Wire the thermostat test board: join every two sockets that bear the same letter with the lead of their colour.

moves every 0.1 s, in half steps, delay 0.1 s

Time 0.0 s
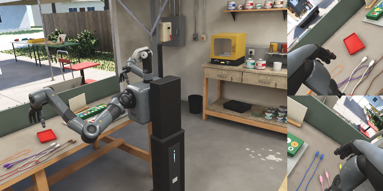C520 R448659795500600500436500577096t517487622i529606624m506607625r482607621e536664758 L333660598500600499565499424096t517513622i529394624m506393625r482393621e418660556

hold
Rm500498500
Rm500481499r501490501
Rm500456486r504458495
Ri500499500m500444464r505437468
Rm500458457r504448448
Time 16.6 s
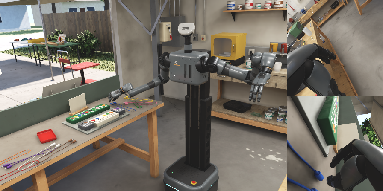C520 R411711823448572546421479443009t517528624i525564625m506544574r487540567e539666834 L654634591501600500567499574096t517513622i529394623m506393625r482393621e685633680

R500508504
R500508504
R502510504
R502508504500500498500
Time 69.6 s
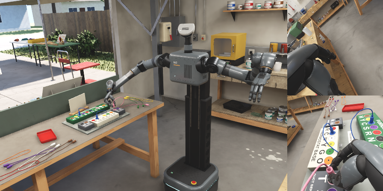C520 R421702763552569449420517442002t516533623i524558625m506545564r486543556e490635834 L654634591501600500567499574096t517513622i529394623m506393625r482393621e685633680

R502508500
R500508500
R500506500
R500504500
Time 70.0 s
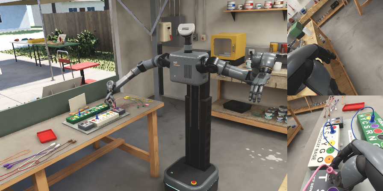C520 R422703763552569449420517442001t515534623i524558625m506545564r486543556e491636834 L653634591501600500567499574096t517513622i529394623m506393625r482393621e685633680

R500504500
R500506500
R500508500t503509498
R500508500i499491497
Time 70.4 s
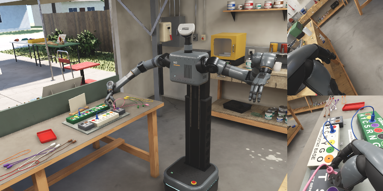C520 R422704763552569449420517442001t515534623i524558625m506545564r486543556e491636834 L654634591501600500567499574096t517513622i529394623m506393625r482393621e685633680

R500508500i499492497
R500508500t502510497i499491497
R500498500t502512497i499488496
hold
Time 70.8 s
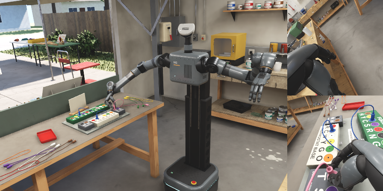C520 R422705763551569449420517442002t516533623i524558625m506545564r486543556e491637833 L654634591501600500567499574096t517513622i529394623m506393625r482393621e685633680

hold
hold
hold
hold
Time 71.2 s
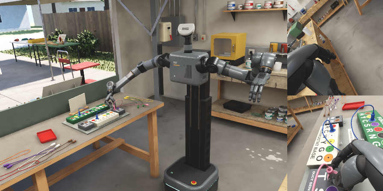C520 R422705763552569449420517442001t515534623i524558625m506545564r486543556e491637833 L653634591501600500567499574096t517513622i529394623m506393625r482393621e685633680

R500500498t503508498i500492497
R500502498
R500504500
R500506500
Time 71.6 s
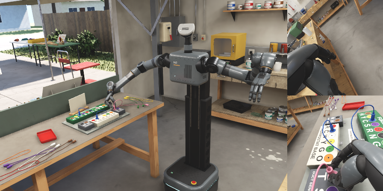C520 R422705763552569449420517442001t516533624i524558625m506545564r486543556e491637833 L653634591501600500567499574096t517513622i529394623m506393625r482393621e685633680

Rt501509497i499491497
R500508498t501511496i499489496
R500508500t502513496i499488495
R500508500t502515495i499486494
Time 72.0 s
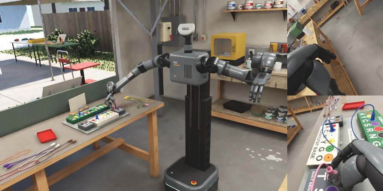C520 R422706763552569449420517442001t516533623i524558625m506545564r486543556e491637833 L654634591501600500567499574096t517513622i529394623m506393625r482393621e685633680

R502508500t503517495i499485494
R502510498t503519494i499483493
R500510498
Rt503518494
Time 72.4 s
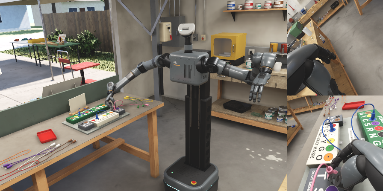C520 R422706763552569449420517442001t515534623i524557625m506545564r486543556e491638833 L654634591501600500567499574096t517513622i529394623m506393625r482393621e685633680

hold
hold
R498502500
hold
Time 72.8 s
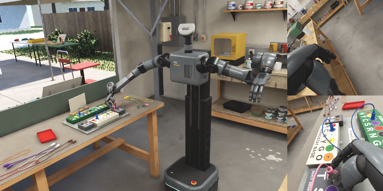C520 R422706763552569449420517442001t515534623i524557625m506545564r486543556e490638833 L654634591501600500567499574096t517513622i529394623m506393625r482393621e685633680

hold
hold
R500500500
hold
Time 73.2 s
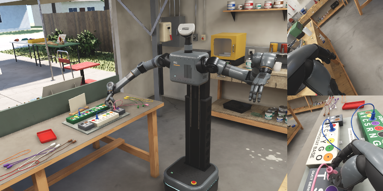C520 R422706763552569449420517442001t515534623i524557625m506545564r486543556e490638833 L654634591501600500567499574096t517513622i529394623m506393625r482393621e685633680

hold
hold
R500500500
hold
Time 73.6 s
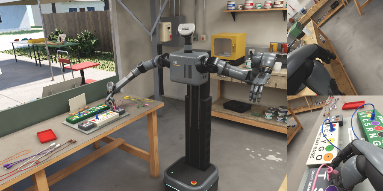C520 R422706763552569449420517442000t514534623i524557625m506545564r486543556e491637833 L654634591501600500567499574096t517513622i529394623m506393625r482393621e685633680

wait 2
Rt504516495i499485494
R500504498t502507498i500493498
R500508498t500499500i500501500
R500510498
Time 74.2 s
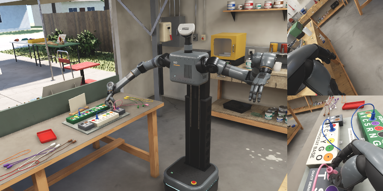C520 R422706763552569449420517442001t515534623i524558625m506545564r486543556e491637833 L654634591501600500567499574096t517513622i529394623m506393625r482393621e685633680

Rt499499500i500502500
Rt500498500i500502500
Rt500497500i500503500
hold
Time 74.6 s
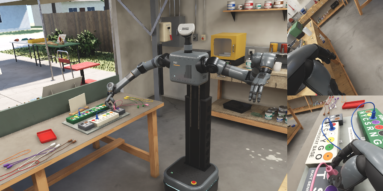C520 R422707763552569449420517442005t514531623i525560625m506545564r486543556e491638832 L653634591501600500567499574096t517513622i529394623m506393625r482393621e685633680

Rm500500501r500500501
Rt501500500i500502500m500499505r500499505
Rt502501500m500498507r500497506
Rm500499508r500498507
R500498502t502500500m500500506r500499505
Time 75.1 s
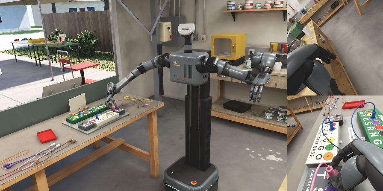C520 R422707763552569449420517442007t515529623i525563625m506544568r487541560e491638832 L653634591501600500567499574096t517513622i529394623m506393625r482393621e685633680

R500492500r500500504
R502482498
R502478498502500500500m500500501
R502478500
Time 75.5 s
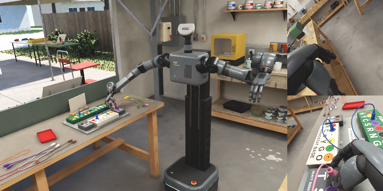C520 R422705763551569449420517442008t517529623i525563625m506544574r487540566e491637833 L653634591501600500567499574096t517513622i529394623m506393625r482393621e685633680

R502478500502500498500
R502478498
R502484498r500500501
hold
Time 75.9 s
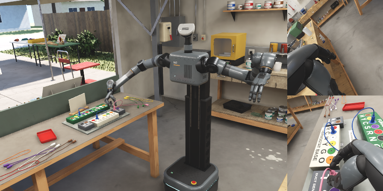C520 R422701762552569450420518442008t517529623i525563625m506544574r487540566e491633835 L653634591501600500567499574096t517513622i529394623m506393625r482393621e685633680

Rm500500501
hold
Ri500498500
Rt500504500i499495500
R498500502i499495500
R498502502i499494500
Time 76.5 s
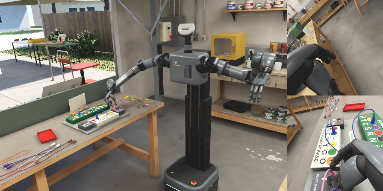C520 R423700762552569450420518442006t517530623i525561625m506544575r487540567e491632835 L653634591501600500567499574096t517513622i529394623m506393625r482393621e685633680

Rt500504501i499494500
R500502500i499494500
R500502500t500504500i499494499
R502506500t500504499i500498499
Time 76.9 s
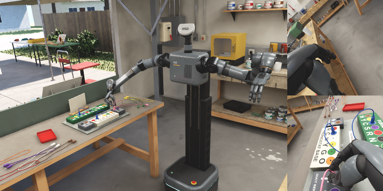C520 R422700763552569450420518442000t517535624i524555626m506544575r487540567e490632835 L653634591501600500567499574096t517513622i529394623m506393625r482393621e685633680

R502510500t501506498i500494498m500500499r500500499
R500512500t501511497i499489496m500500497r500500497
R500514500t502515495i499484494
R500518502t501515495m500500497r500500497
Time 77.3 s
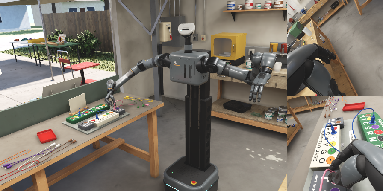C520 R422701762552569450420518442000t517535624i524553625m506544574r487540566e490633834 L654634591501600500567499574096t517513622i529394623m506393625r482393621e685633680

R500522502m500500497r500500497
R500524502m500500497r500500497
R502522502m500500497r500500497
R502526502
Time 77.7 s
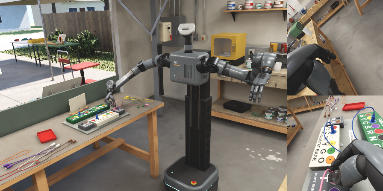C520 R422702762552569449420518442000t517535624i524552625m506544570r487540562e490635834 L654634591501600500567499574096t517513622i529394623m506393625r482393621e685633680

R502532502m500500497r500500497
R502536502
R504538502m500500497r500501498
R494504500500500500500
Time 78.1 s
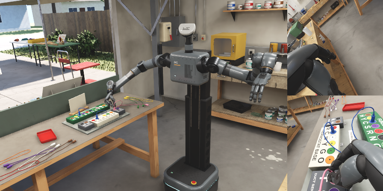C520 R422703762552569449420517442000t518535624i524551625m506544567r487540559e490636833 L655634591500600500567500574096t517513622i529394623m506393625r482393621e684633680

hold
Rm500501498r500501499
hold
R498508500
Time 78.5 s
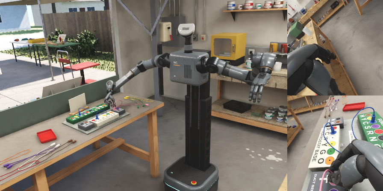C520 R421702762552568449421517442000t517534624i524551625m506544565r487541558e490635833 L654634591501600500567499574096t517513622i529394623m506393625r482393621e685633680

hold
hold
R496502500500500500500
hold
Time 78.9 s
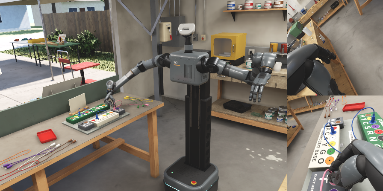C520 R421702762552568449421517442000t517534624i524551625m506545563r487542557e490635833 L654634591501600500567499574096t517513622i529394623m506393625r482393621e685633680

hold
hold
Ri499488494r500501500
Rt502510497i500495497m500500503r500500502
Rt501501499i501506500m500498507r500498506
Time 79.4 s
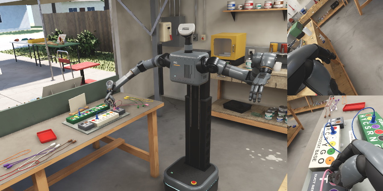C520 R422702762552568449421517442000t516534624i524551625m506545563r486542557e490635833 L654634591501600500567499574096t517513622i529394623m506393625r482393621e685633680

Rt500495499i501513500m500500508r500498508
Rt500494500i501513501m500500506
Rt500494500m500500505r500500505
Rt500496500i500503500
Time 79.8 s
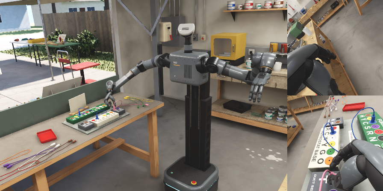C520 R421702762552568449421517442008t517529623i525563625m506544572r487540565e490635833 L653634591501600500567499574096t517513622i529394623m506393625r482393621e685633680

hold
Rt500501500
hold
R498496502
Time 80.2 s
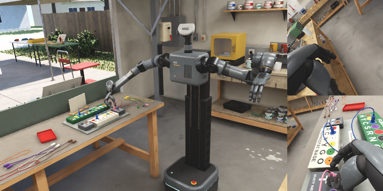C520 R421702762552569449421517442010t517527623i525564625m506543574r487540567e490635833 L654634591501600500567499574096t517513622i529394623m506393625r482393621e685633680

R486480514
R475458525500498502500
R483430529498486506500
R499420530496472512500
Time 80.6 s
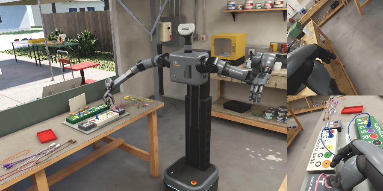C520 R418696766552569450421516440009t517528624i525564625m506543574r487540567e489633833 L653634591501600500567499574096t517513622i529394623m506393625r482393621e685633680

R519446527493456522500
R535482525491446528500
R541502523489440528500
R541506523487438526500
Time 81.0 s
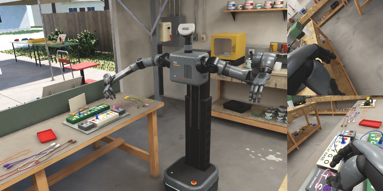C520 R423687772554576464444501417009t517528624i525564625m506543574r487540567e488628834 L654634591501600500567499574096t517513622i529394623m506393625r482393621e685633680

R541508525485438526500
R543508525483440525500
R545508526481440523500
R543510525479438523500
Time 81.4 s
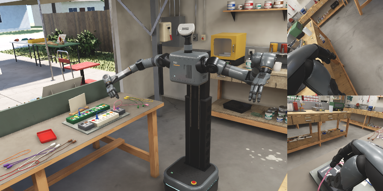C520 R432689778551584479487483402009t517528624i525564625m506543574r487540567e487631833 L653634591501600500567499574096t517513622i529394623m506393625r482393621e685633680

R543510525477438521500
R543508525477440519500
R543508527475440517500
R543510527473438515500
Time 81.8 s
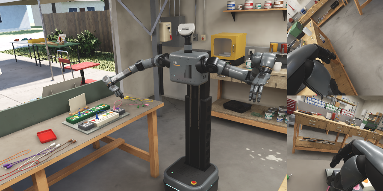C520 R441691784544589486534469411009t517528624i525564625m506543574r487540567e487632832 L653634591501600500567499574096t517513622i529394623m506393625r482393621e685633680

R543510527473438515500
R541510527474440513500
R541510527472440511500e498484502
R541510527470440509500e492466502
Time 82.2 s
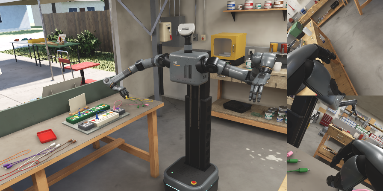C520 R450693790540591487572460443009t517528624i525564625m506543574r487540567e486631831 L653634591501600500567499574096t517513622i529394623m506393625r482393621e685633680

R541510529470440507500e488454500
R541508529470440505500e486454498
R541508527470440503500e484456493
R539510527470440499500e490466494
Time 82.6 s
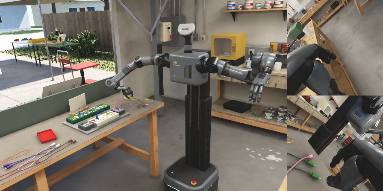C520 R459696796541590484590457490009t517528624i525564625m506543574r487540567e484623831 L653634591501600500567499574096t517513622i529394623m506393625r482393621e685633680

R539510529468440499500
R539512527468440497500
R539510527468440495500
R539510527470440491500
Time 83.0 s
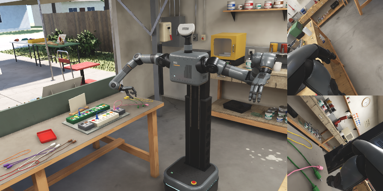C520 R467698802549585484582460540009t517528624i525564625m506543574r487540567e483616831 L653634591501600500567499574096t517513622i529394623m506393625r482393621e685633680

R539510525470440489500
R539510525470440489500
R539512525472440487500
R537514525474442485500
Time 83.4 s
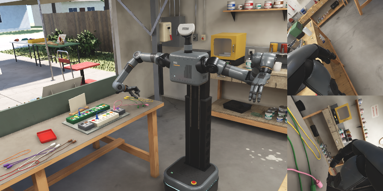C520 R476700808561578491552468579009t517528624i525564625m506543574r487540567e484612832 L653634591501600500567499574096t517513622i529394623m506393625r482393621e685633680

R533524521476450485500
R525536517482462489500
R514544508490478494500
R504542502
